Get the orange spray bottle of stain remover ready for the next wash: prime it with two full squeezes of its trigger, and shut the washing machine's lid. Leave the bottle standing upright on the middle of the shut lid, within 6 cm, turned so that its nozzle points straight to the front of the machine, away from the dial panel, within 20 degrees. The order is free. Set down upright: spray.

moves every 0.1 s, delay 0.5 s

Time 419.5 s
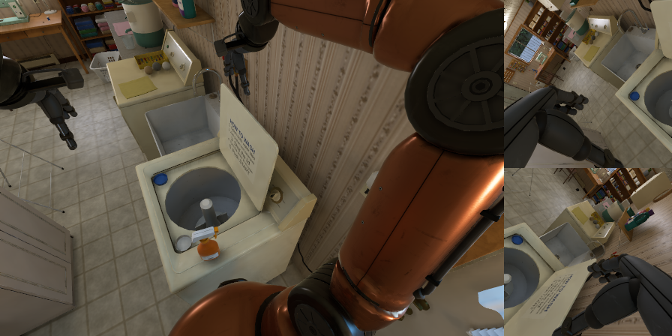C551 R490571374500600500451500587081t513490603i518589604m503590605r489590602e547524289 L417568329500600500548500412081t513510603i518411604m503411605r489410602e431522229

hold
R500501500 L500501500
R500505500e500506500 L500505500e500506500
R500511500e500512500 L500511500e500512500
R500516500e500517500 L500516500e500518500
R500520500e500520500 L500520500e500520500
R500525499e501521500 L500525499e500521500
R501526499e501520500 L501526499e500520499
R501520500e500519500 L500520500e500520500
R500518500e500520500 L500518500e500520500
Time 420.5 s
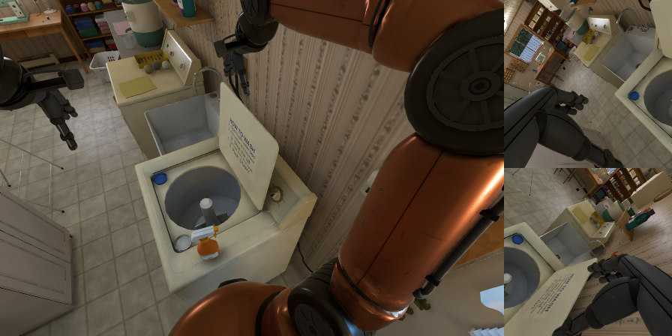C551 R490571374500600500451500587081t513490603i518589604m503590605r489590602e547525289 L417568329500600500548500412081t513510603i518411604m503411605r489410602e431524229

R499519499e500520500 L500520499e500520500
R500520499e500520500 L500520499e500520500
R500520500e500520500 L500520500e500520500
R500519500e500520500 L500519500e500520500
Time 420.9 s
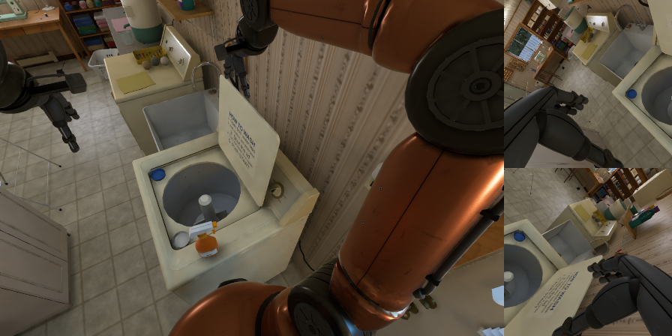C551 R490573374500600500451500587081t513490603i518589604m503590605r489590602e548525289 L417570329500600500548500412081t513510603i518411604m503411605r489410602e431524229

R500519500e500520500 L500519500e500520500
R500520499e500520500 L500520500e500520500
R500520499e500520500 L500520499e500520500
R500519500e500520500 L500519499e500520500
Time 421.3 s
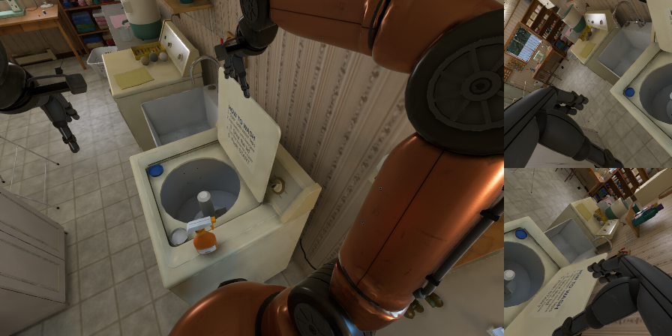C551 R490573374500600500451500587081t513490603i518589604m503590605r489590602e548525289 L417570329500600500548500412081t513510603i518411604m503411605r489410602e431524229

R500518500e500520500 L501518500e500520500
R500520500e500520500 L501520500e500520500
R501519500e500520500 L500519500e500520500
R500519500e500520499 L500519500e500520500
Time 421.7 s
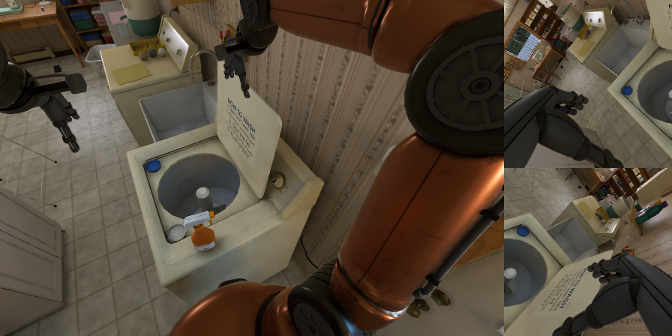C551 R490573374500600500451500587081t513490603i518589604m503590605r489590602e548525289 L417570329500600500548500412081t513510603i518411604m503411605r489410602e431524229

R500518499e500520499 L500518499e500520500
R500514499e500520500 L500514499e500520500
R501508500e500514500 L500508500e500514500
L500503500
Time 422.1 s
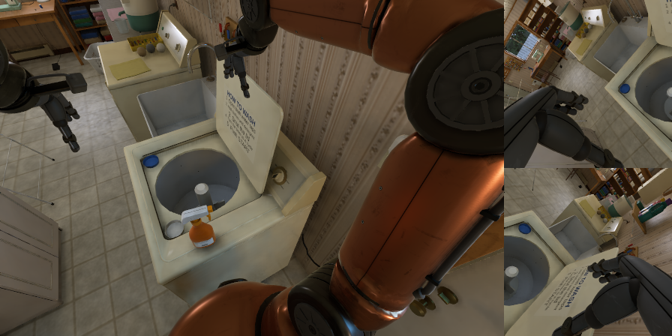C551 R490573374500600500451500587081t513490603i518589604m503590605r489590602e547525289 L417570329500600500548500412081t513510603i518411604m503411605r489410602e430524229

hold
hold
hold
hold
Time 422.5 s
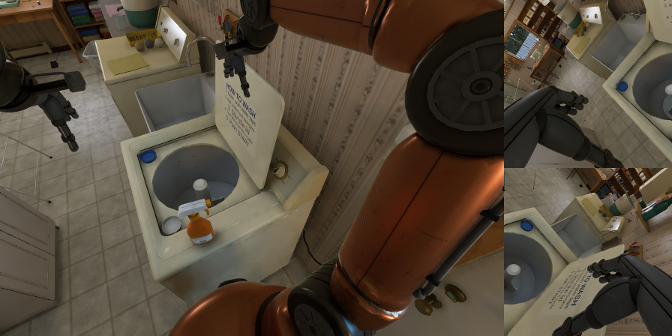C551 R490571374500600500451500587081t513490603i518589604m503590605r489590602e547524289 L417568329500600500548500412081t513510603i518411604m503411605r489410602e431523229

R502501502502496499500t500506501i500494501m500493500r500493500
R504501505504491498500t500512501i500488501m500488500r500488500
R508502509506485497500t500508501i500488501m500488500r500488500
R512503513508480496500t500505500i500496500m500495500r500495500
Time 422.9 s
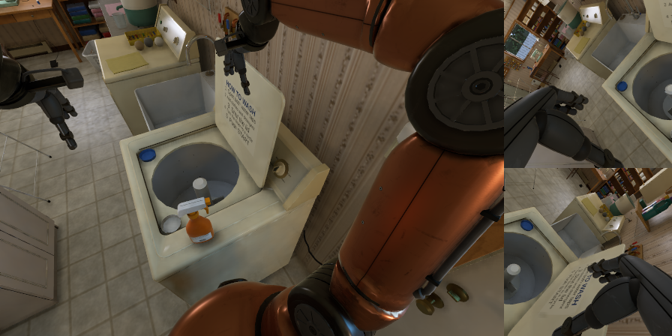C551 R490571374500600500451500587081t513490603i518589604m503590605r489590602e547524289 L417568329500600500548500412081t513510603i518411604m503411605r489410602e430522229

R514503515510476495500t500501500m500500499r500497500
R514503516511474495500t500510501i500496500m500498500
R514502517512474495500t500503500i500498500
R515502517512474494500t500510500i500495500m500496500
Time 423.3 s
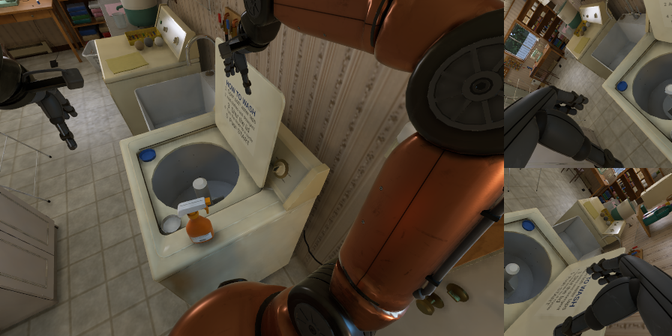C551 R492571375501600504443498582070t513498605i518580606m503581605r490581602e548524289 L417568329500600500548500412081t513510603i518411604m503411605r489410602e431522229

R515501516511474494500t500497499i500501500m500499500
R515501516511473495500t500497500
R515501517512473495500
R516501517512474494500t500498500
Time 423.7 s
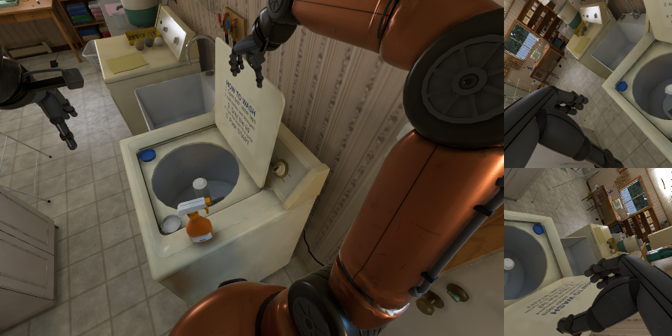C551 R498572383504598520417492556060t513504605i518575606m503577605r490576602e549525292 L417568329500600500548500412081t513510603i518411604m503411605r489410602e430522229

R516502517511474494500
R516505517511474494500
R513511515510478495500
R510518511508482496500
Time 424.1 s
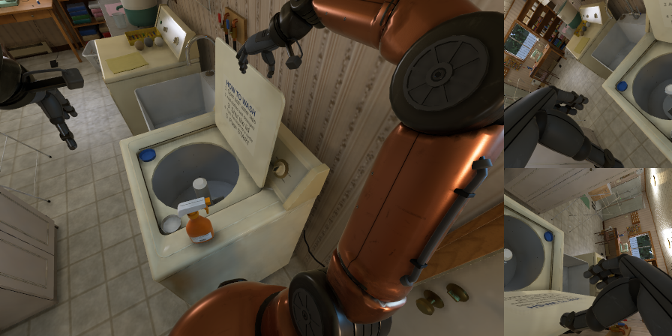C551 R504573391500593538402492518059t513504605i518575606m503575605r490576602e550529299 L417568329500600500548500412081t513510603i518411604m503411605r489410602e431522229

R505523506505488498500
R501527502503494499500
R498528499
R497525498
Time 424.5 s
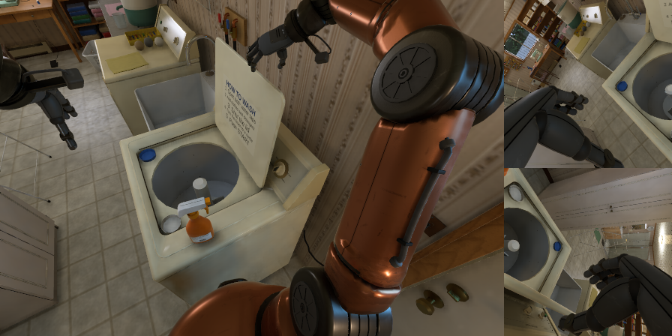C551 R511574399490585551402501478060t513503605i518576606m503575605r490576602e551535309 L417568329500600500548500412081t513510603i518411604m503411605r489410602e430522229

R498519498
R499512499
R499505499
hold
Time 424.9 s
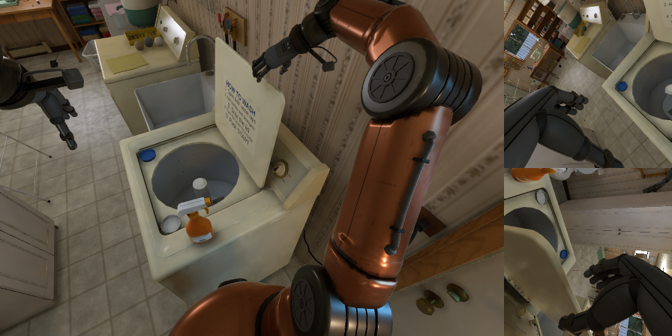C551 R512585401484582555407506464060t513503605i518576606m503575605r490576602e552538313 L417568329500600500548500412081t513510603i518411604m503411605r489410602e430522229

hold
hold
R500500500
hold
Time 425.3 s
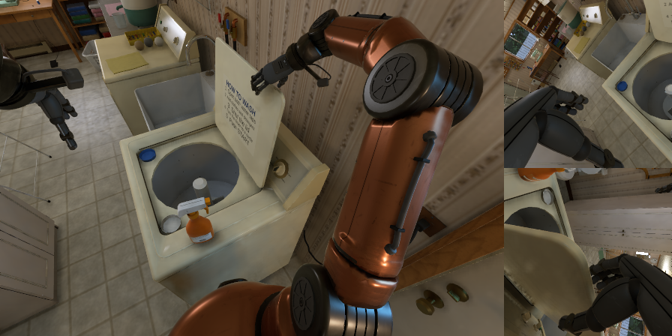C551 R512593401484582555407506464060t513503605i518576606m503575605r490576602e552539313 L417568329500600500548500412081t513510603i518411604m503411605r489410602e430522229

R498499499t500504500i500496500m500495500r500495500
R495499497500499499500
R489498494501498498500t500504500
R482498491502498497500t500503500i500499500m500499500
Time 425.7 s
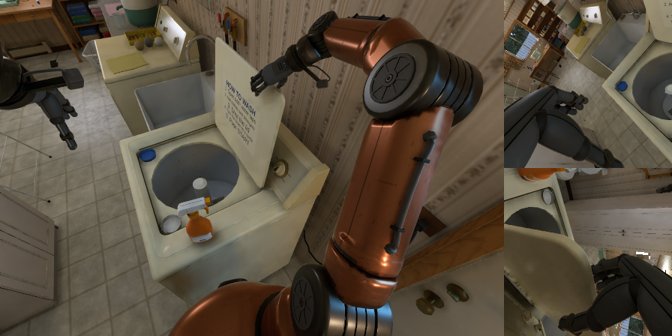C551 R511593401484582555407506464060t513503605i518576606m503575605r490576602e552539313 L417568329500600500548500412081t513510603i518411604m503411605r489410602e430522229

R476498487502497497500t501513499i500494499m500497499
R471498484502497496500t500504500i500498500m500499500r500495500
R465500482503497495500t501511499i500495500m500497500
R460502480503496494500t500496500i500502500m500502501r500501500
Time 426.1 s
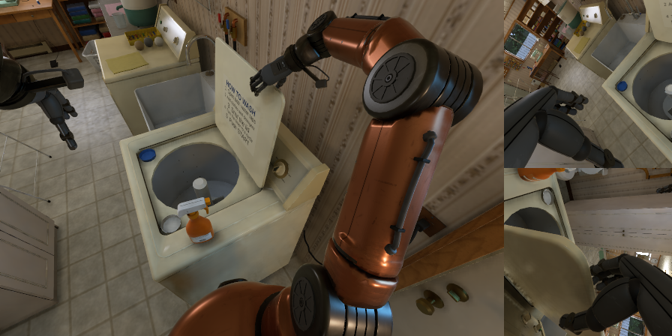C551 R510593400484582555407507463053t513506605i518572606m503571605r490572602e552538312 L417568329500600500548500412081t513510603i518411604m503411605r489410602e430522229

R457504477503495493500t499495500r500503500
R455508476503495493500t499493500m500502500
R455513477502495493500t500497500
R456516478502495493500
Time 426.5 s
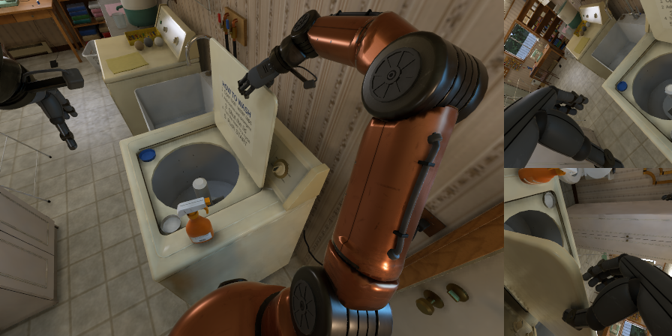C551 R499592394487581557409514460045t513511604i518569605m503569605r490569602e548534309 L417568329500600500548500412081t513510603i518411604m503411605r489410602e430522229

R457519478502495493500t500501500
R457522478502495492500
R460524480502495492500
R462527481502495492500
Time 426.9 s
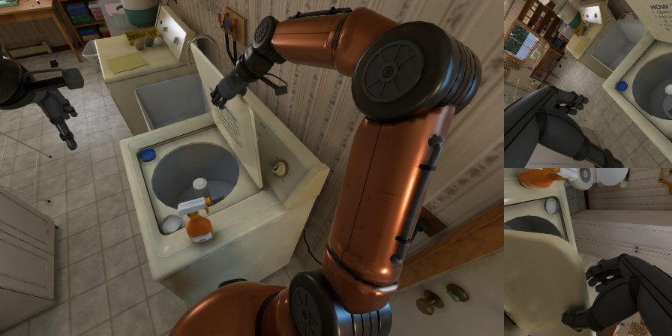C551 R480595384491579560415525454050t512507604i518570605m503571605r490571602e541532307 L417568329500600500548500412081t513510603i518411604m503411605r489410602e431522229

R464530482501496492500
R465532483501496492500
R467535484501496492500i500497501
R469537485501496492500
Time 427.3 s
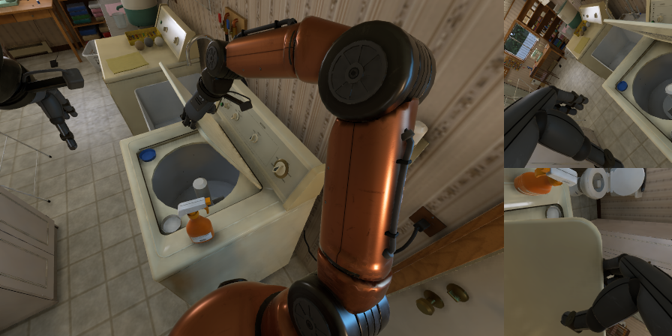C551 R460604374495578562422536449051t513508604i518572605m503571605r490572602e530533310 L417568329500600500548500412081t513510603i518411604m503411605r489410602e431522229

R471539487500496491500i500496501
R473541489500496491500i501495500
R476544490500497491500i501494500e458527499
R479545492500497491500e459531498
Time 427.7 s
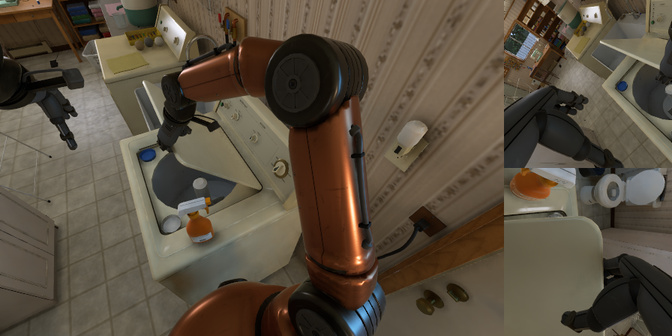C551 R444618366501577564431546445051t513508604i517573605m503571605r490571602e513538312 L417568329500600500548500412081t513510603i518411604m503411605r489410602e431522229

R482547493499497491500
R484548495499498491500i500495500
R487548497499498491500i500494500
R491547499499498492500
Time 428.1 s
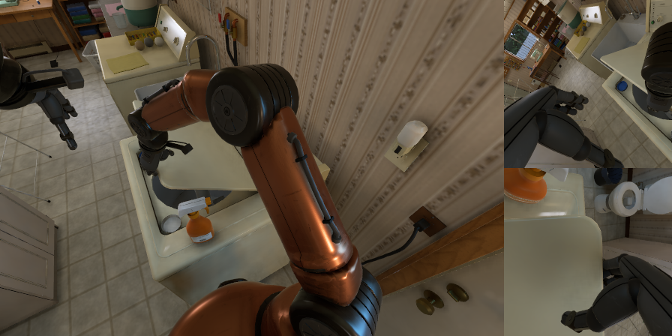C551 R430635359507576564441555441051t513508604i518572605m503571605r490571602e494548312 L417568329500600500548500412081t513510603i518411604m503411605r489410602e431522229

R494543500499498492500i500494501
R497538502499498493500
R499532503499499494500
R501527504500499495500i501492501
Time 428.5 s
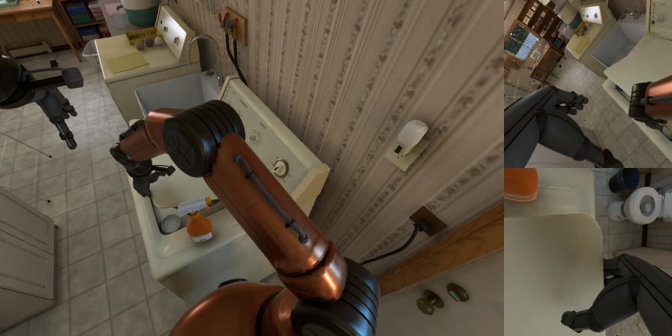C551 R421656354516575564452563439051t513508604i518572605m503571605r490571602e478565311 L417568329500600500548500412081t513510603i518411604m503411605r489410602e431522229

R500521504500499496500
R498514503i501491501
R496507501499499499500i501491500
R494501499
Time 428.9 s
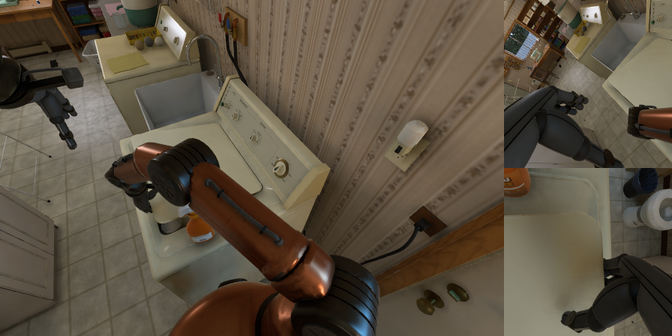C551 R417675352523573564460567437051t513508604i517573605m503571605r490571602e469583310 L417568329500600500548500412081t513510603i518411604m503411605r489410602e431522229

R492499497499500500500
R493498497
R494498497m499504501
R494498497
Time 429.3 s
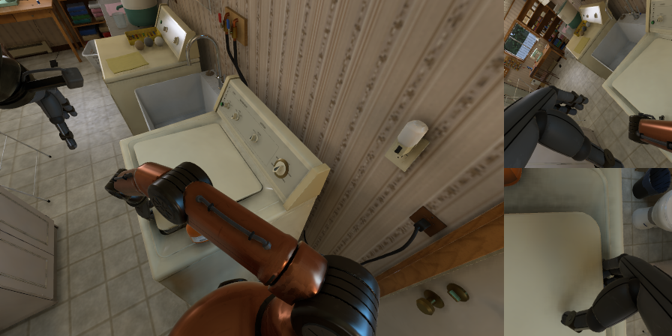C551 R415684351527572565464570438050t513508604i518571606m504570605r490571602e466594308 L417568329500600500548500412081t513510603i518411604m503411605r489410602e431522229

R493498496i499495500m499505501
R492497495m499507500
R493495496i498496499m500505500 L499500499
R494492496i499503500m501500500
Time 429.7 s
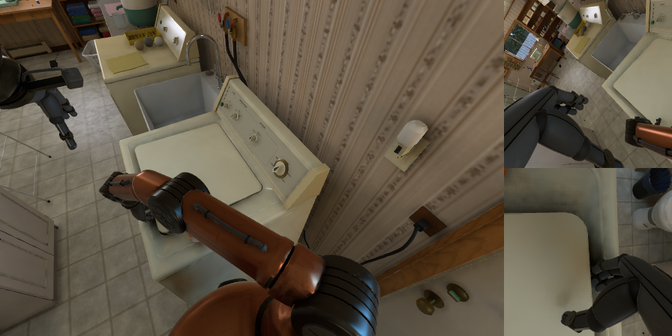C551 R411684350527572564465570437048t513508604i519570606m504568605r490571602e465599306 L417568329500600500548500412081t513510603i518411604m503411605r489410602e431522229

R494486497i500505500m501498500
R495479497i500505500
R496478497
R498483498
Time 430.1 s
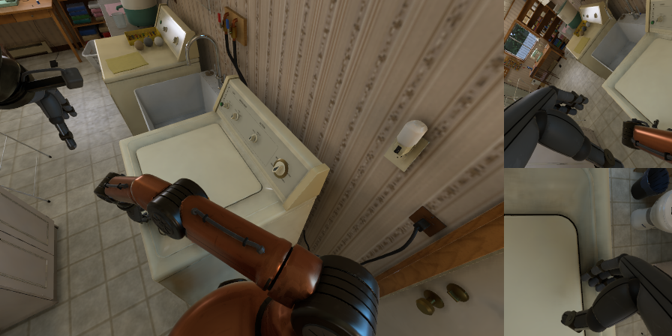C551 R408683348527572564465569437048t513508604i518565606m503572605r490571602e464601304 L417568329500600500548500412081t513510603i518411604m503411605r489410602e431522229

R500489499i500501500
R500495500
hold
hold
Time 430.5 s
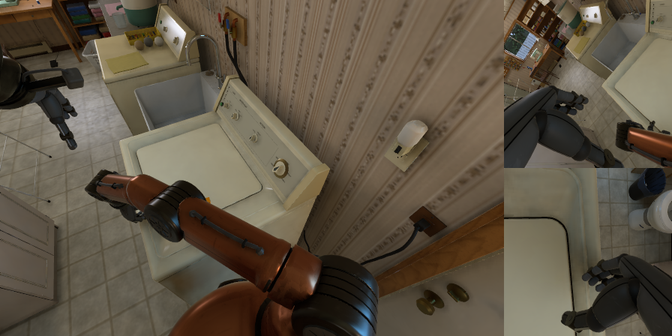C551 R405676347527572564465569437050t513508604i518569606m504571605r490571602e463597303 L417568329500600500548500412081t513510603i518411604m503411605r489410602e431522229

hold
Rt500499500i500501500
Rt500496501i501506501m500502501r500494499
Rt500489501i502512501m500509501r500477490
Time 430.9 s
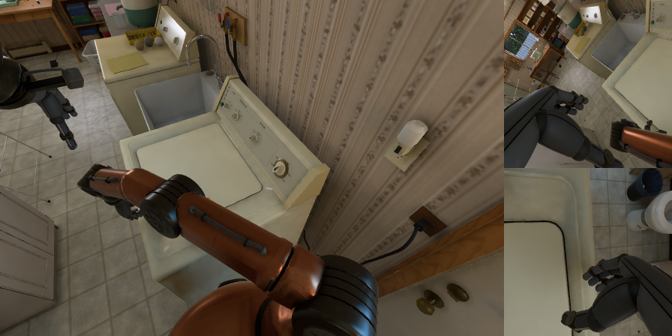C551 R405672346527572564465569437050t513508604i517570605m504571605r490571602e463595303 L417568329500600500548500412081t513510603i518411604m503411605r489410602e430522229

Rt500485499i502515499m501515500r502464470
Rt500486498i502511498m502515499r502471459
Ri501506498r502486468
hold
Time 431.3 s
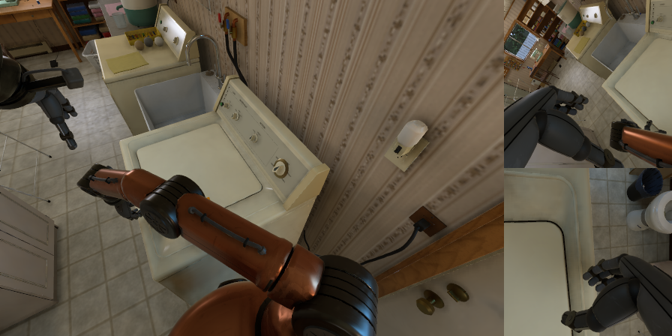C551 R405672346527572564465569437051t512508604i517571606m504571605r490571602e463596303 L417568329500600500548500412081t513510603i518411604m503411605r489410602e431522229

Rr500499494
Rr500501496
R501495500499499500500t500516501i500489500m500488500r500501497
R501488500497498500500
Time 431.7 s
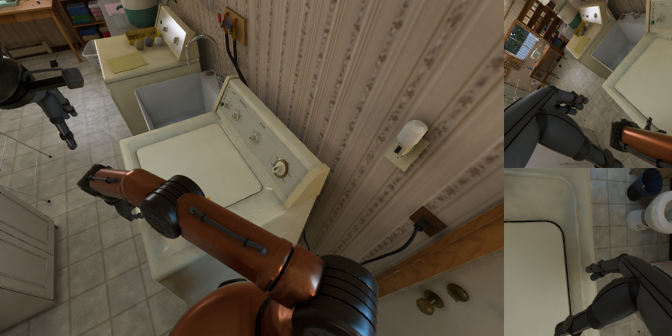C551 R405672346527572564465569437081t512492604i520587605m505587606r491534567e463596303 L417568329500600500548500412081t513510603i518411604m503411605r489410602e431522229

R503477499495496500500t500514501i500490500m500489500
R505465499493493500500t500499500i500499500m500498500
R508455499490490500500t501511500i500494500m500493499r500500499
R512451498487489500500t500504500i500496500m500495500r500500499
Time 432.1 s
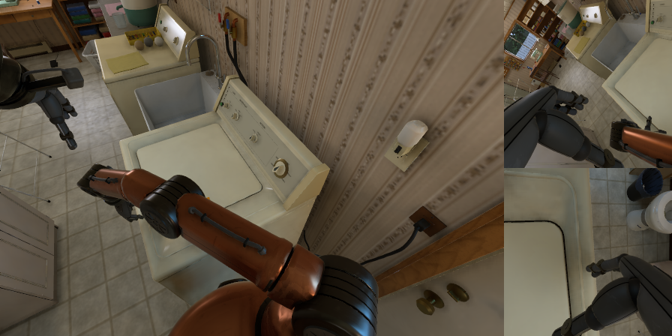C551 R405672346527572564465569437081t512490603i520587605m506589605r492533556e463595303 L417568329500600500548500412081t513510603i518411604m503411605r489410602e431522229

R517450496486488500500t500503500m500495500r500499500
R523453494485486500500t500506499i500496500m500495500r500499500
R529458491484485500500t501519497i499490499m500490498r500500498
R535464489483485500500t500504500i500497500m500497500r500501500
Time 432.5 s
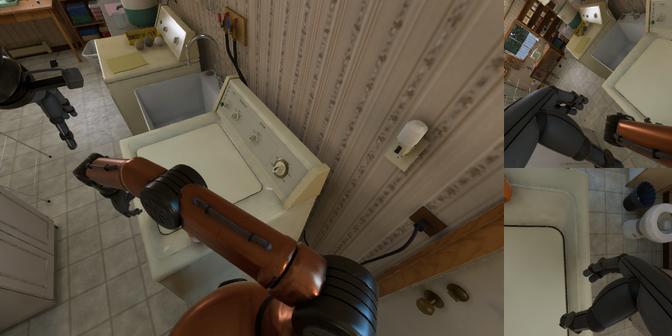C551 R406660346521578559471563428060t513503605i520576606m506577605r492534556e467584307 L417568329500600500548500412081t513510603i518411604m503411605r489410602e431522229

R540471488483485500500t500492500i500503500m500503500
R544478486484486500500m500506501
R547485485485486500500r500500501
R549490484486487500500e535477508
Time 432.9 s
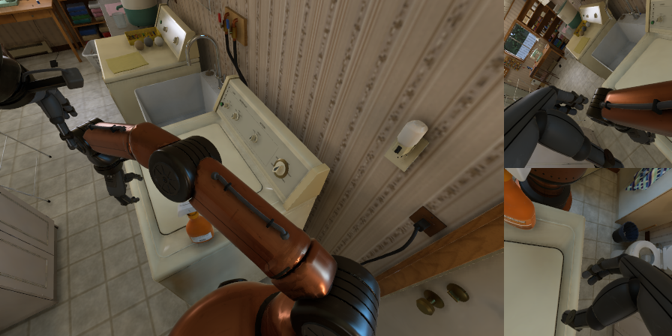C551 R414639343510589544487545412045t513512605i520570606m506569605r492533555e477569313 L417568329500600500548500412081t513510603i518411604m503411605r489410602e431522229

R548494485487488499500e533480505
R546497485488490499500e530485505
R538499487490492499500
R526500491493494500500
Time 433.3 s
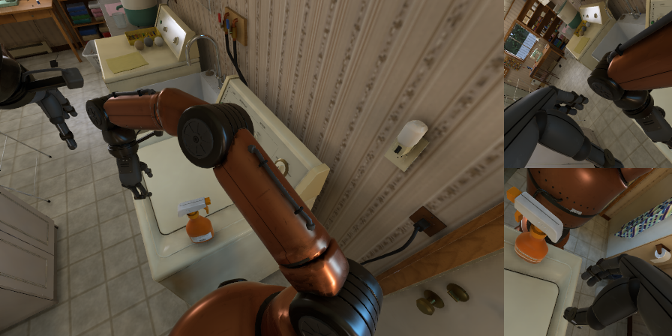C551 R432628337502597523508523403048t513510604i520570605m506570605r492534555e493557319 L417568329500600500548500412081t513510603i518411604m503411605r489410602e431522229

R514500495496497500500
R506500498
R501500500
hold
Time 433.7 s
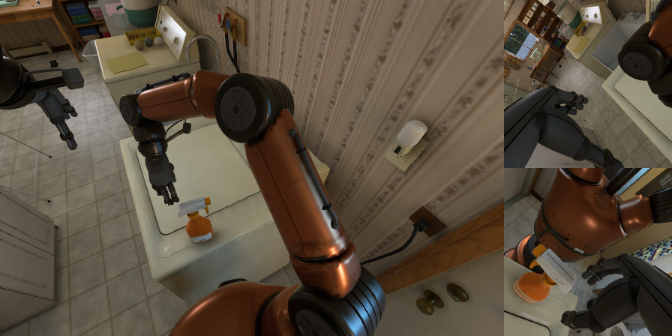C551 R452625330500600505524505403050t513508604i520570605m506571605r492534556e506549320 L417568329500600500548500412081t513510603i518411604m503411605r489410602e430522229

hold
R499505498t500501500i500499500m500499500
R498511496500501499500t500505500i500495500m500495500
R497518495t500507500i500498500m500497500
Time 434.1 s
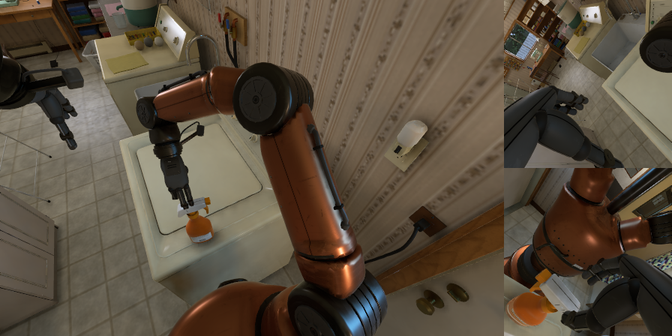C551 R457625328499600500529500404050t513508604i520570605m506571605r492534556e509548321 L417568329500600500548500412081t513510603i518411604m503411605r489410602e431522229

R497522495t500504500i500497500m500496500
R499524497500501500500t500507500i500496500m500496500r500500499
R500521499t500499500i501500500m500499500r500499500
R500516499t500499500i500499500r500499500
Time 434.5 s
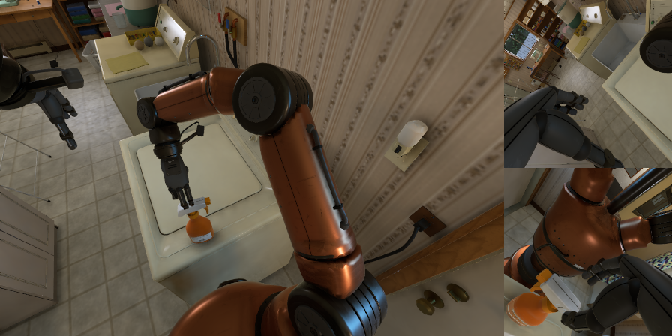C551 R457627328500600500528500404049t513508604i520570605m506570605r492534556e508549321 L417568329500600500548500412081t513510603i518411604m503411605r489410602e430522229

R500510499m500501500r500500501
hold
R500501500r500501500
Rt500505500i500495500m500495500
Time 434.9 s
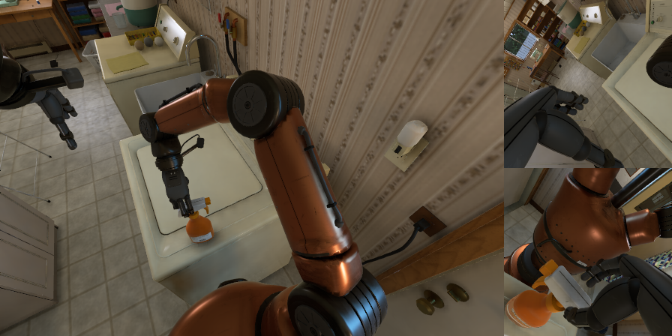C551 R456637326501600500527499404037t513515604i520565605m506565605r492534555e505553324 L417568329500600500548500412081t513510603i518411604m503411605r489410602e431522229

hold
Ri500495500m500495500
Rt500504500i500495500m500495500
Ri500495500m500495500
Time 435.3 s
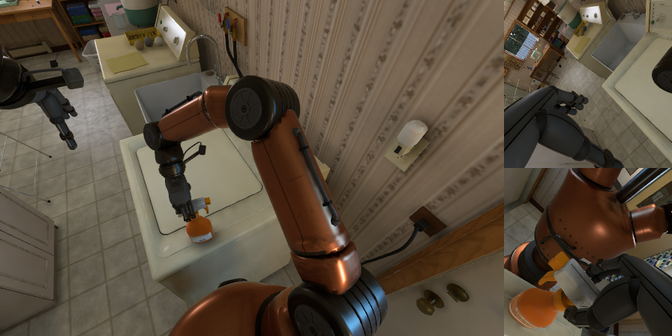C551 R456640326501600500527499404040t513513604i520565605m506566605r492534556e505555324 L417568329500600500548500412081t513510603i518411604m503411605r489410602e431522229

Rt500504500i500495500m500495500
Rt500504500i500494500m500495500
Rt499504500i500494500m500495500
Rt500503499i500498499m500498499
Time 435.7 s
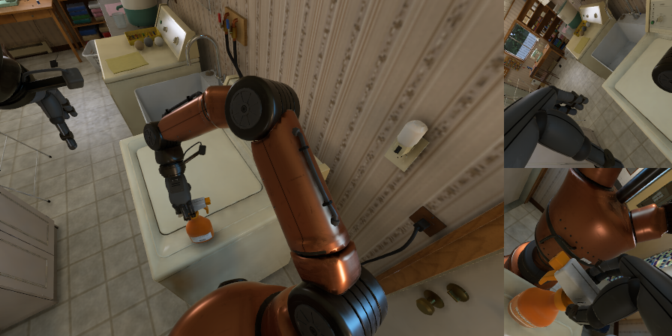C551 R456640326500600500527500404030t513518604i520560605m506561605r492534556e505555324 L417568329500600500548500412081t513510603i518411604m503411605r489410602e431522229

Rt501512497i499495498m499495498r500500498
Rt502521493i499491496m499492496
Rt502522493i499489497m499491496r500500497
R500499500t502522492i498488496m500489495
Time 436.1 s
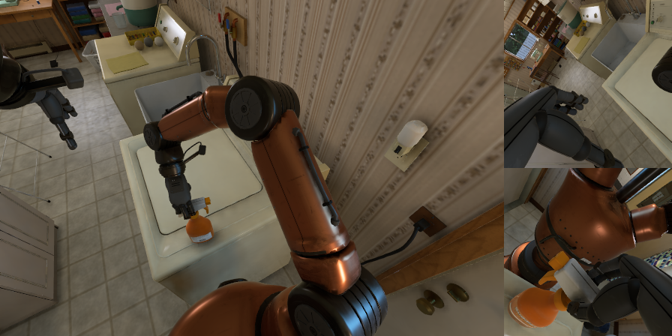C551 R456640326500600500527500404022t513521605i520555606m506555606r492534556e505555324 L417568329500600500548500412081t513510603i518411604m503411605r489410602e431522229

R500495500t502522493r500500498
R500491500i498488496m500489496r500500498
R500486499r500500498
R500483499
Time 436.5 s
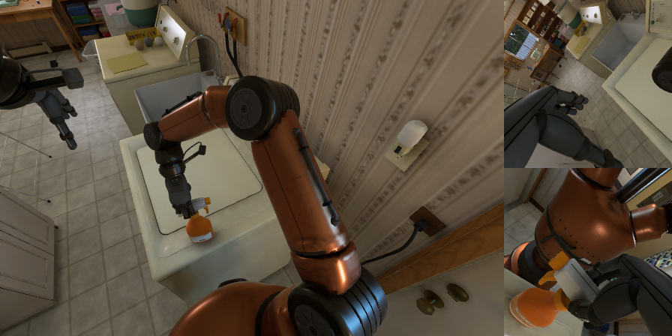C551 R456640326500600500527500404019t513523604i520554605m505554605r492534554e505555324 L417568329500600500548500412081t513510603i518411604m503411605r489410602e431522229

R501483499r500500498
R501487499
R500492499
Rm499489495r500501498
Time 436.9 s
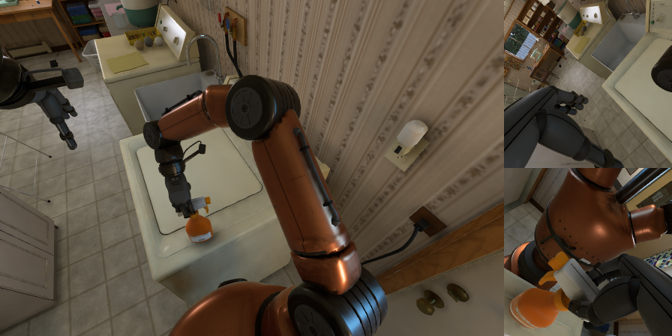C551 R456638326500600500527500404019t513523604i520554605m506554605r492534551e506553323 L417568329500600500548500412081t513510603i518411604m503411605r489410602e431522229

hold
hold
R500499504501504500500
R499499509501509500500
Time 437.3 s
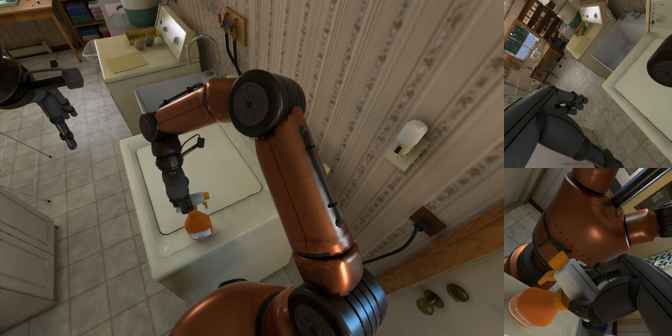C551 R456633326500600500527500404019t513523604i520554605m506554605r492534549e507551322 L417568329500600500548500412081t513510603i518411604m503411605r489410602e431522229

R498498515500516500500
R496498521500523500500
R495498524500527500500
R495498525500528501500
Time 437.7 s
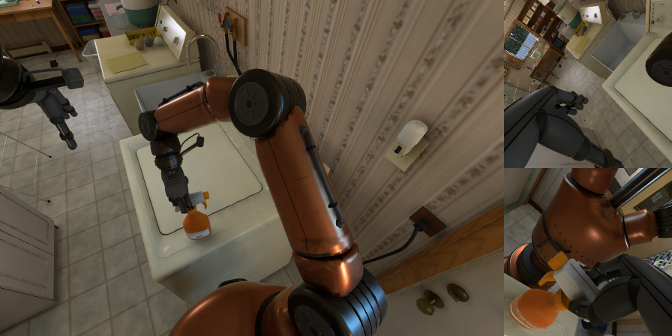C551 R456633326500600500526500404019t513523604i520554605m506554605r492535547e507551323 L417568329500600500548500412081t513510603i518411604m503411605r489410602e431522229

R496499526500528501500
R496498526500528500500e506501503
R495498526500529500500e505499501
R494498526501529501500
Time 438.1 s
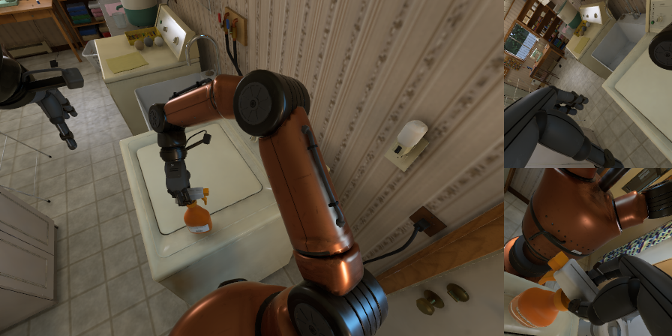C551 R454633334501600500498500400019t513523604i520554605m506554605r492535547e510553325 L417568329500600500548500412081t513510603i518411604m503411605r489410602e431522229

R495498526501528501500
R495498526500528500500
R495498526500528500500
R495498526501529500500
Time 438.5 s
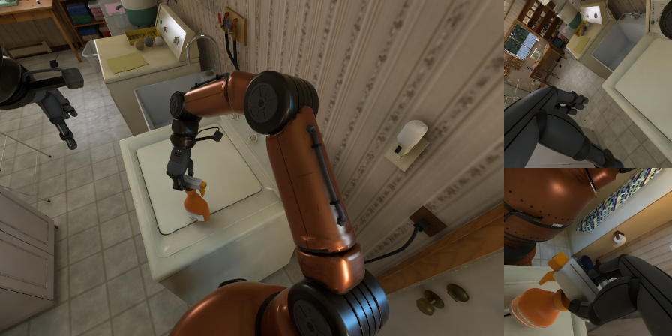C551 R452633346501600499456500410019t513523604i520554605m506554605r492535547e513554327 L417568329500600500548500412081t513510603i518411604m503411605r489410602e431522229

R495498526501529501500
R495498525500528501500
R495498526500528500500
R494498526500529500500
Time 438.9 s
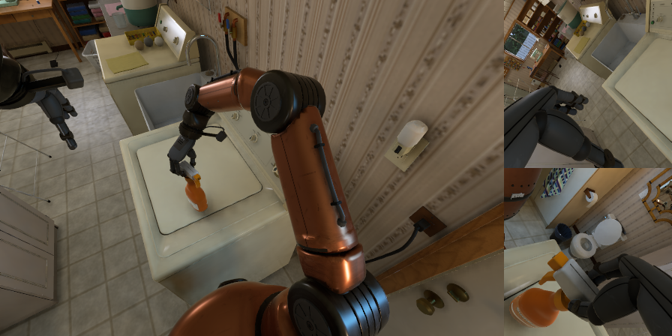C551 R449633358500600499422500438019t513523604i520554605m506554605r492535547e515554327 L417568329500600500548500412081t513510603i518411604m503411605r489410602e430522229

R494498525501528500500
R495497525501528500500
R495497526501529501500
R495498526500529501500
